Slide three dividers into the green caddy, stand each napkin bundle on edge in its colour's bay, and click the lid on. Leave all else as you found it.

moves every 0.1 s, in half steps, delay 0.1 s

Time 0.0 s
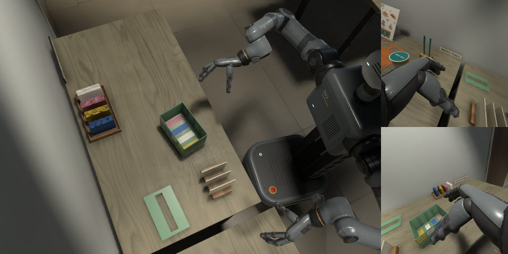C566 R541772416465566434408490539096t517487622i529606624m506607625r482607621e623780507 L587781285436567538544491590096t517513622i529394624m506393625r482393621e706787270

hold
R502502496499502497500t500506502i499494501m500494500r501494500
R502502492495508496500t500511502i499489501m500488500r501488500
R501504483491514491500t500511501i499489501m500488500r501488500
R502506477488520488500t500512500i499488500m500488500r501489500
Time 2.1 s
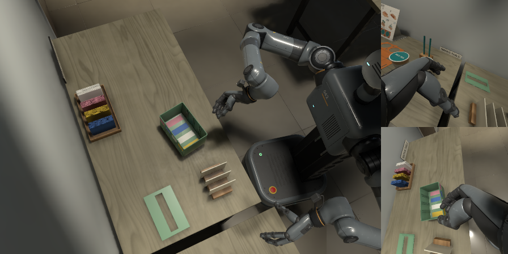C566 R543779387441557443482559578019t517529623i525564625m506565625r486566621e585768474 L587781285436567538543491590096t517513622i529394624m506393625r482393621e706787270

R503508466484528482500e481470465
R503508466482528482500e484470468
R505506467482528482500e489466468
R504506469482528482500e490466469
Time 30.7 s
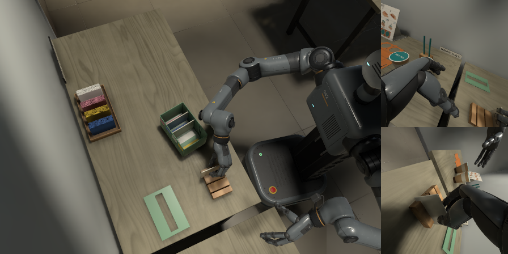C566 R541815343457586474549498413018t516530624i525564624m506565624r486565620e585794449 L587781285436567538544491590096t517513622i529394624m506393625r482393621e706787270

Rt500504500i500496500m500495500r500496500
Rt500503500i500496500m500495500r500496500
Rt500504500i500496500m500495500r500496500
Rt500504500i500496500m500495500r500496500
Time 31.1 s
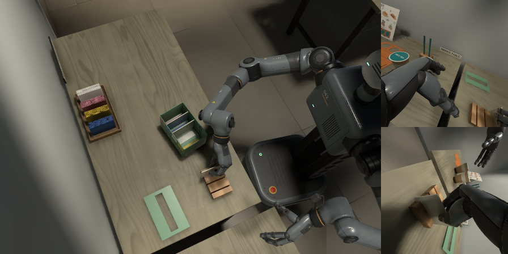C566 R541815343457586474549498413007t517536624i525559624m506558625r486560621e585794449 L587781285436567538544491590096t517513622i529394624m506393625r482393621e706787270

Rt500504500i500496500m500495500r500496500
Rt501500500i500499500m500499500r500496500
Rt502512496i500495498m500497498r501494500
Rt503524490i499489495m500494496
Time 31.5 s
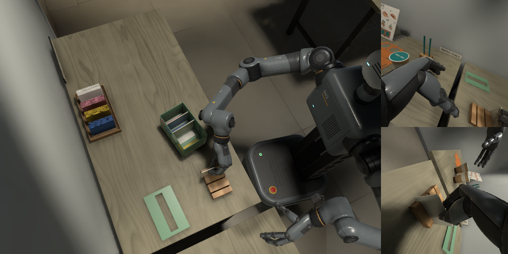C566 R541815343457586474549498413001t516537624i524556625m506554625r487555621e585794449 L587781285436567538544491590096t517513622i529394624m506393625r482393621e706787270

Rt504532484i499484492m500491495
Rt504529485r500499500
Ri499483493m500490495r500496498
Rr500495498
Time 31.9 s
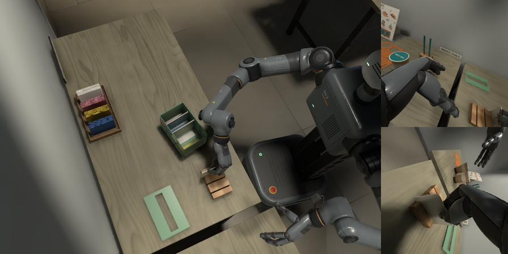C566 R541815343457586474549498413000t516541623i524556624m506555625r487552621e585794449 L587781285436567538544491590096t517513622i529394624m506393625r482393621e706787270

Rt504528486
Ri499482492m500489495r500497499
R500496500
R499482502
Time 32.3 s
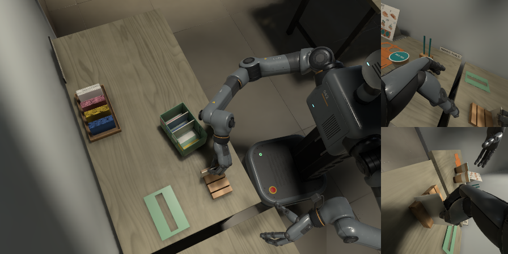C566 R541815343457586474549498413000t517541623i524556624m506555625r487550620e585794449 L587781285436567538544491590096t517513622i529394624m506393625r482393621e706787270

R499462502
R501440503
R501422503
R497406505
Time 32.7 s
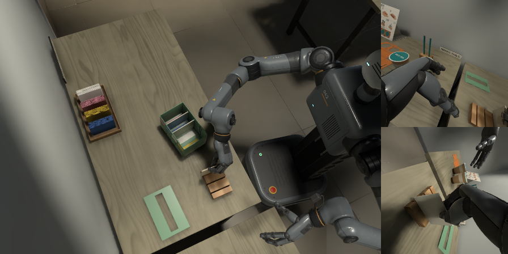C566 R541807343457586473549498413000t516541623i524556624m506555625r487550620e583790448 L587781285436567538544491590096t517513622i529394624m506393625r482393621e706787270

R490402513500498500500
R475420539499494502500e491470505
R457446568500490504500
R444474586499488506500
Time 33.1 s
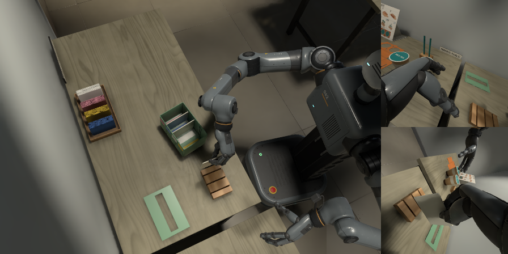C566 R539788347457586472551498414000t516541623i524556624m506555625r487550620e580782448 L587781285436567538544491590096t517513622i529394624m506393625r482393621e706787270

R441490592498486508500
R441502592501486507500
R444502586501488507500
R452502572500490504500
